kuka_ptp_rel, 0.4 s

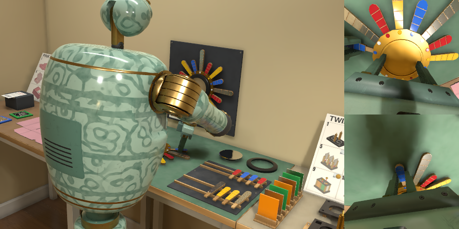R joints 67 1 -70 60 99 -101 -40, 508 43 18, -14 22 -97, -83 -55 -1, 19. L joints 95 32 -116 105 100 -76 -43, 443 143 28, 0 0 -100, -63 77 0, 81. Torso joints 301. Base. Camera -728 -812 667, 76 56 -31, 60 -80 5

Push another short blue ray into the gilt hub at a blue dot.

R: PTP_REL {A1 -0.31, A2 -1.53, A3 -0.69, A4 0.36, A5 -0.74, A6 0.36, A7 1.81}
R: GRIP(0.0)
L: GRIP(87.1)
